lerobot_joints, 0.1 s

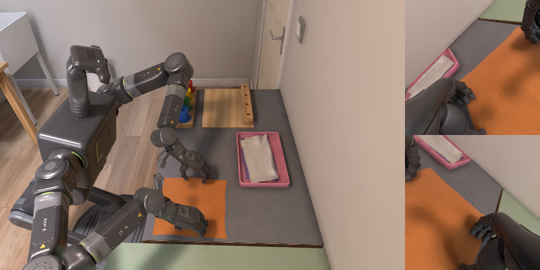R joints 105 69 -92 128 60 -64 56, 491 -233 19, 0 3 -100, 98 19 1, 55, tips 15 12 124, 21 82 125, 4 82 125, -13 82 122, -28 85 109. L joints 127 12 -112 116 65 -73 108, 474 -28 21, 1 1 -100, -100 6 0, 56, tips 15 -11 124, 21 -82 126, 4 -82 125, -12 -83 122, -28 -85 109. Torso joints 134. Base. Camera 633 -726 891, -12 73 -67, 99 14 -4
{"right_j1.pos": 105.4, "right_j2.pos": 68.7, "right_j3.pos": -92.2, "right_j4.pos": 127.9, "right_j5.pos": 60.5, "right_j6.pos": -64.2, "right_j7.pos": 56.2, "right_grip.pos": 58, "right_thumb_x.pos": 14.7, "right_thumb_y.pos": 11.5, "right_thumb_z.pos": 124.3, "right_index_x.pos": 21.1, "right_index_y.pos": 81.9, "right_index_z.pos": 125.0, "right_middle_x.pos": 3.8, "right_middle_y.pos": 82.1, "right_middle_z.pos": 125.2, "right_ring_x.pos": -12.8, "right_ring_y.pos": 82.4, "right_ring_z.pos": 121.8, "right_little_x.pos": -27.9, "right_little_y.pos": 84.6, "right_little_z.pos": 109.0, "left_j1.pos": 127.1, "left_j2.pos": 11.6, "left_j3.pos": -112.3, "left_j4.pos": 115.8, "left_j5.pos": 65.1, "left_j6.pos": -72.9, "left_j7.pos": 107.8, "left_grip.pos": 59, "left_thumb_x.pos": 14.9, "left_thumb_y.pos": -11.1, "left_thumb_z.pos": 124.2, "left_index_x.pos": 20.6, "left_index_y.pos": -82.4, "left_index_z.pos": 125.7, "left_middle_x.pos": 4.2, "left_middle_y.pos": -82.4, "left_middle_z.pos": 125.4, "left_ring_x.pos": -12.0, "left_ring_y.pos": -83.5, "left_ring_z.pos": 121.7, "left_little_x.pos": -27.7, "left_little_y.pos": -84.8, "left_little_z.pos": 109.1, "t1.pos": 134.1, "forward.pos": 0.0, "left.pos": 0.0, "turn_left.pos": 0.0}

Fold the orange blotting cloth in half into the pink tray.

{"right_j1.pos": 104.8, "right_j2.pos": 68.5, "right_j3.pos": -92.5, "right_j4.pos": 127.7, "right_j5.pos": 59.6, "right_j6.pos": -63.8, "right_j7.pos": 56.5, "right_grip.pos": 58, "right_thumb_x.pos": 14.8, "right_thumb_y.pos": 11.8, "right_thumb_z.pos": 124.3, "right_index_x.pos": 21.1, "right_index_y.pos": 82.1, "right_index_z.pos": 125.0, "right_middle_x.pos": 3.9, "right_middle_y.pos": 81.6, "right_middle_z.pos": 125.2, "right_ring_x.pos": -12.7, "right_ring_y.pos": 82.0, "right_ring_z.pos": 121.8, "right_little_x.pos": -27.8, "right_little_y.pos": 84.7, "right_little_z.pos": 109.0, "left_j1.pos": 126.5, "left_j2.pos": 11.5, "left_j3.pos": -112.7, "left_j4.pos": 115.8, "left_j5.pos": 64.3, "left_j6.pos": -72.8, "left_j7.pos": 108.3, "left_grip.pos": 58, "left_thumb_x.pos": 15.0, "left_thumb_y.pos": -11.4, "left_thumb_z.pos": 124.3, "left_index_x.pos": 20.6, "left_index_y.pos": -82.2, "left_index_z.pos": 125.7, "left_middle_x.pos": 4.2, "left_middle_y.pos": -81.8, "left_middle_z.pos": 125.4, "left_ring_x.pos": -12.1, "left_ring_y.pos": -83.6, "left_ring_z.pos": 121.7, "left_little_x.pos": -27.7, "left_little_y.pos": -85.3, "left_little_z.pos": 109.1, "t1.pos": 134.1, "forward.pos": 0.1, "left.pos": 0.0, "turn_left.pos": 0.0}
